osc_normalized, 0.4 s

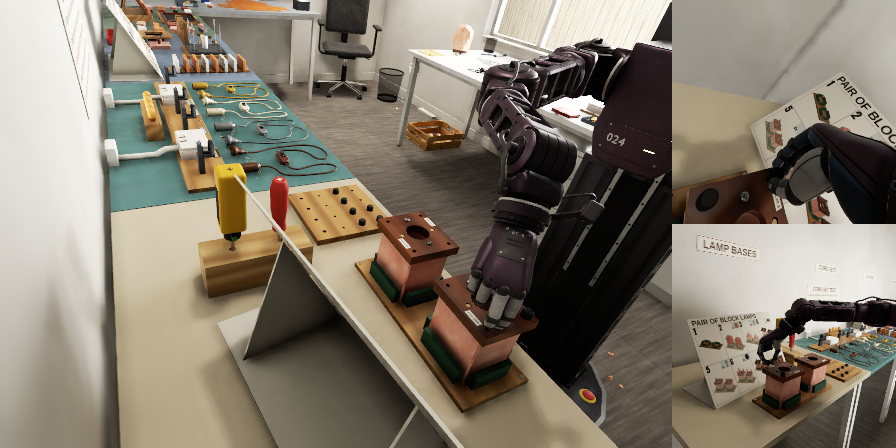R 649 93 154, 0 0 -100, 86 50 0, 10, tips 12 26 104, 20 48 105, 6 48 105, -9 36 47, -18 35 43. Base. Camera 1048 235 519, -53 -63 -57, -81 58 10

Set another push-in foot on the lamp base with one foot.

[0.005, 0.000, -0.063, 0.000, 0.000, 0.000, 1.00, 0.000, 0.000, 0.000, 0.000, 0.000, 0.000, 0.000, 0.000, 0.000, 0.000, 0.000, 0.000, 0.000, 0.000, 0.000, 0.000, 0.000, 0.000]
